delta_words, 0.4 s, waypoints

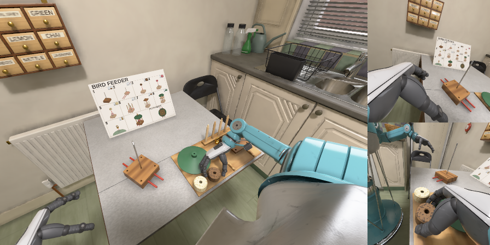R 131 585 348, 0 86 -51, -100 0 0, 60, tips 15 8 125, 21 84 126, 4 84 126. L -294 473 165, 58 57 58, 71 0 -71, 96, tips 15 12 123, 21 -106 124, 4 -106 125. Base. Head -45 41. Camera 1368, 0 65 76, 100 0 0

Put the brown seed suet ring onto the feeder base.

R right 0 tipaway 0 close 9t500505500i500494500m500494500 L right 0 E500500
